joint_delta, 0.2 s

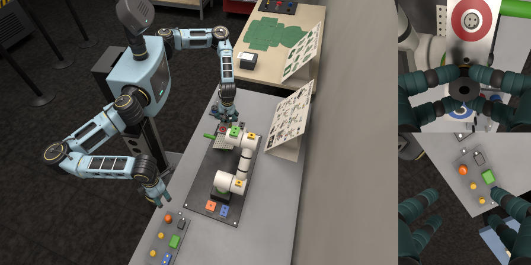R joints 98 131 -93 137 -92 95 -134, 219 -460 1075, 0 0 -100, 76 -64 0, 58, tips 18 -37 131, 19 37 131, -19 37 131, -19 -37 131. L joints 86 26 -106 103 -98 73 -105, 412 53 955, 0 0 -100, -100 7 0, 7, tips 19 11 108, 19 -12 108, -19 -9 108, -19 8 109. Torso joints 803. Base. Camera 486 -736 1896, -17 58 -80, 98 21 -6

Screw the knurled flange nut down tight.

R500500500500500500500501t500499500i500500500m500501500r500499500 L509495490496509494144493t500497498i500507495m500506496r500492494 B500500500
